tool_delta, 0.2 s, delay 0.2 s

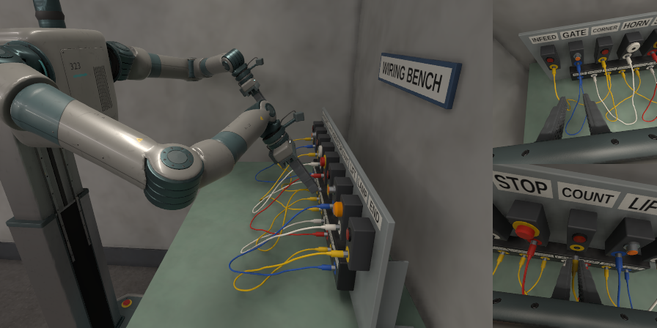R 180 403 781, 58 81 -6, -11 0 -99, 13. L 93 285 1197, 57 82 -7, -11 0 -99, 34. Base. Camera 607, -1 38 92, 100 3 0

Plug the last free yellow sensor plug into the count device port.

R518500511500500500487 L500500500500500500500 B500500500
